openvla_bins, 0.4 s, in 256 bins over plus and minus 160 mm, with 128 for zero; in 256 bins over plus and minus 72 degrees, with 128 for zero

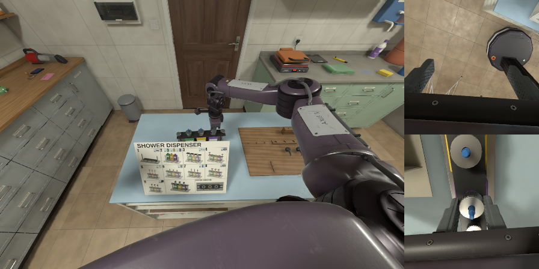R 64 -25 776, 0 62 79, -9 -78 61, 34. L -542 149 254, 0 62 79, 95 -24 18, 110. Base. Head -17 52. Camera 750, 0 -61 -79

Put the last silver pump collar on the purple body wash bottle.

128 128 128 128 180 196 0 128 128 128 128 128 128 255 128 128 128 128 128
